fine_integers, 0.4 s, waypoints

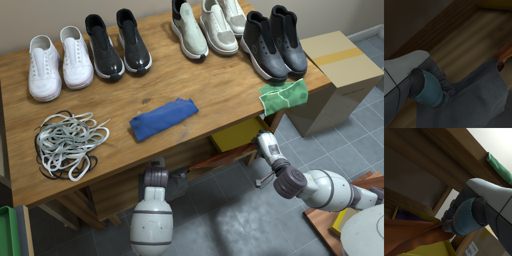R 724 -149 569, 60 -16 -78, 75 -21 62, 0, tips 19 49 154, 30 60 154, 5 62 155. L 832 247 380, -6 1 -100, -98 18 6, 0, tips 19 -51 153, 31 -60 154, 7 -61 153. Base. Camera 342 345 1495, 50 -25 -83, -43 -90 1
72356,-14905,56924,20370,15421,5494,0,1914,4884,15414,2958,6022,15406,541,6200,15472,83248,24745,38045,19879,-23818,-634,0,1896,-5149,15292,3057,-5996,15407,657,-6056,15321,0,0,0

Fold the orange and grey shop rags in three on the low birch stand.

72517,-15879,57061,20472,14838,5384,0,2293,6730,14746,2909,5019,15037,609,5754,15239,83250,24773,37550,19897,-23819,-744,0,2402,-7195,14532,2916,-4639,14771,615,-5647,15140,71,51,1
